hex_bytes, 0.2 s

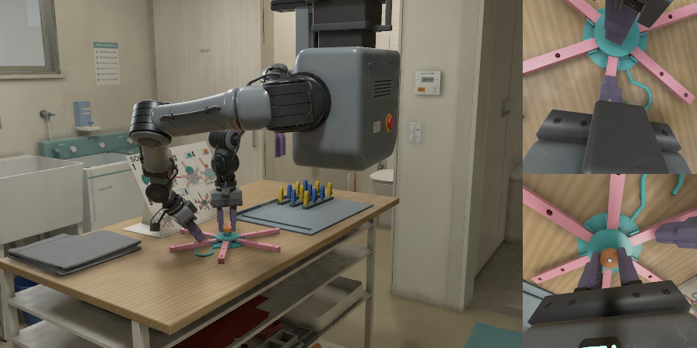R -116 491 1590, 0 100 0, -97 0 -25, 29. L -198 506 1547, 51 81 28, 47 1 -88, 0. Base. Camera 542, 0 20 98, 100 1 0

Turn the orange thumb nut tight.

8027F082F803800A5EFD7800800800800800800FF8800800800
